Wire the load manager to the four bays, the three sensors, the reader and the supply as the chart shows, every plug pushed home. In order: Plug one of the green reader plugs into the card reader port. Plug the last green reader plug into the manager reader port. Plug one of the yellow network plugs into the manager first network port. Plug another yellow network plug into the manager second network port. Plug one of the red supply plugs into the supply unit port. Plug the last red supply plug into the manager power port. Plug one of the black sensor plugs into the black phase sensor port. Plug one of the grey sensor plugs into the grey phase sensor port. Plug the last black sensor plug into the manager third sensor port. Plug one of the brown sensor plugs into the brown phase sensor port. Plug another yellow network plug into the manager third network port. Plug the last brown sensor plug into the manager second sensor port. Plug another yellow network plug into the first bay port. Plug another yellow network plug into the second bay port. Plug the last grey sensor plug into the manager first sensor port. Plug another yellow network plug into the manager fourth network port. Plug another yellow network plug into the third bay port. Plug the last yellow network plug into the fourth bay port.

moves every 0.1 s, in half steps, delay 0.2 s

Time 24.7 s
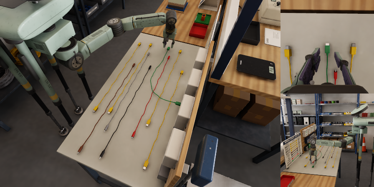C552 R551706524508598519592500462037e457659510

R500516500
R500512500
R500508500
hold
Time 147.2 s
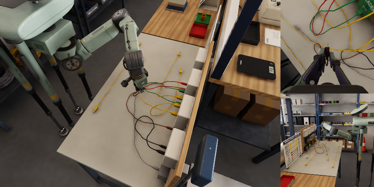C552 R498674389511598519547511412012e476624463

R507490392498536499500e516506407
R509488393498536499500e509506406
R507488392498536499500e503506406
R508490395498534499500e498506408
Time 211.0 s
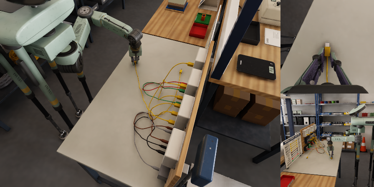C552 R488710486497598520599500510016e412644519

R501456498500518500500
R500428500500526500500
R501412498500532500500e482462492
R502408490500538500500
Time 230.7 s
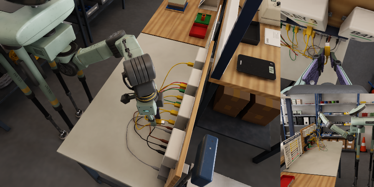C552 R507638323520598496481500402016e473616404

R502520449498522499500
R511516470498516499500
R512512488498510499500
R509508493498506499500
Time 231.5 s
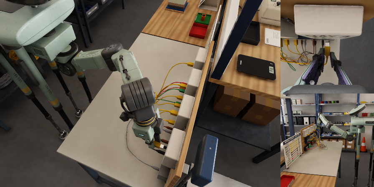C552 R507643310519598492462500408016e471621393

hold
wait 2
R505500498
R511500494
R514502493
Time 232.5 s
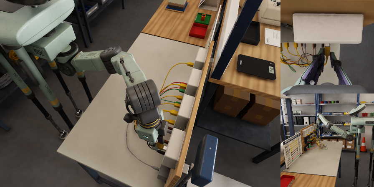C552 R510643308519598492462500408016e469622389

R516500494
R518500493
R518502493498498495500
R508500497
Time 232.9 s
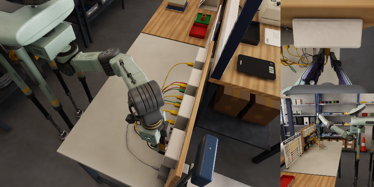C552 R512643307519598492462500408016e467622386

R502500501499500497500
R500500500
hold
R502500501500500500500
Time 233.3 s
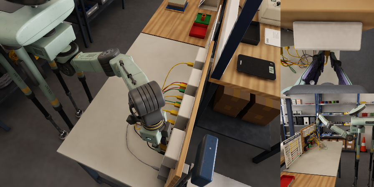C552 R512643307519598492462500407016e468622387

hold
hold
R500500500500500500512
hold
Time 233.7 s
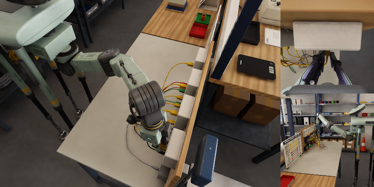C552 R512643307519598492462500407016e468622387

hold
R500500500
R497498501
R486486507
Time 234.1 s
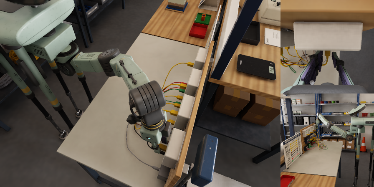C552 R513643307519598492462500407028e468622387

R471472512e500478522
R453460519
R442456525
R433462530
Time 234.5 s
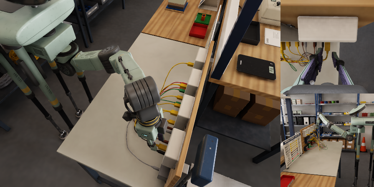C552 R507638310519598492462500407028e468618391

R428470530500500500540
R423478533502500501540e503476545
R421482534501500503540
R418486535501500503540
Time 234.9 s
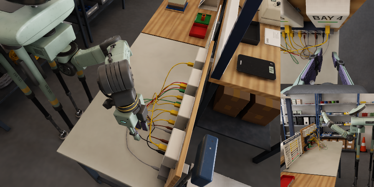C552 R491631316520598492462500407035e469613401

R415486536501502503540
R419486533502502501540e504496521
R424486531502500501540e505500515
R439490526501500503540e502500510
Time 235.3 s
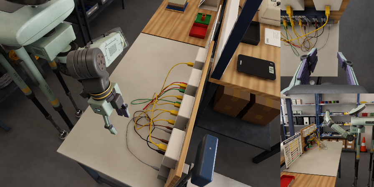C552 R474628323520598492461500408070e470610408

R455494520501500503540e500500504
R469496511501500503533e500502500
R479496508
R490498504
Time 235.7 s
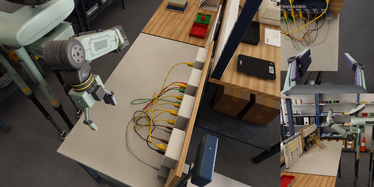C552 R463626328520598492462500408105e471610409

R497500501500500500500
hold
hold
hold
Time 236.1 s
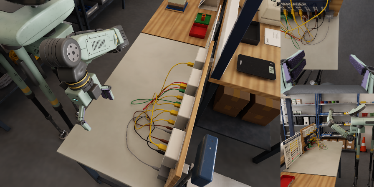C552 R462626328520598492462500408120e470610409

hold
hold
hold
hold
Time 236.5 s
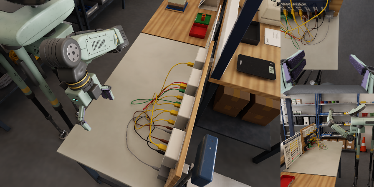C552 R462626328520598492462500408120e471610409

hold
hold
hold
hold
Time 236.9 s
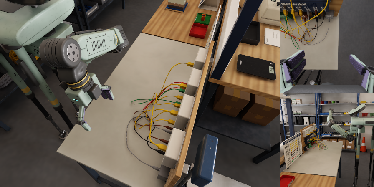C552 R462626328520598492462500408120e471610409

done
